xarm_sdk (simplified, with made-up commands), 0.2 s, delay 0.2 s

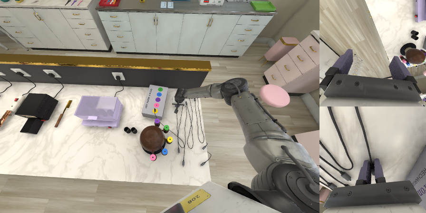R 522 -341 13, 5 -3 -100, 51 86 0, 13. L 300 470 480, 0 0 -100, 42 -91 0, 94. Base. Head -26 64. Camera 216 -27 821, 40 -19 -90, -44 -90 0
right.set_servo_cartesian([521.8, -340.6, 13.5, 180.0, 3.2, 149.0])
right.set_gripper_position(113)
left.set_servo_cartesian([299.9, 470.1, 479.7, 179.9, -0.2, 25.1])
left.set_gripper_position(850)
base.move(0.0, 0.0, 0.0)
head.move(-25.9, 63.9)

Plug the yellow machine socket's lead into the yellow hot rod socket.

right.set_servo_cartesian([511.3, -332.3, 42.1, 178.0, -0.2, 146.9])
right.set_gripper_position(0)
left.set_servo_cartesian([300.2, 470.1, 479.7, 179.9, -0.2, 25.1])
base.move(-0.1, -0.1, 0.0)
